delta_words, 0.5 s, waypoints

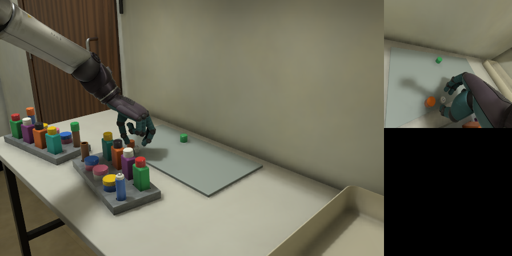R -152 385 881, 0 100 0, 100 0 0, 32, tips 15 23 124, 23 70 125, 6 70 125, -10 40 66, -21 39 60. Base. Camera 430, 0 37 93, 100 -1 0

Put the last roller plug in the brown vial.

R down 20 near 1 tipaway 0 close 10t500505500i500495500m501495500r500500500l500500500 B500500500
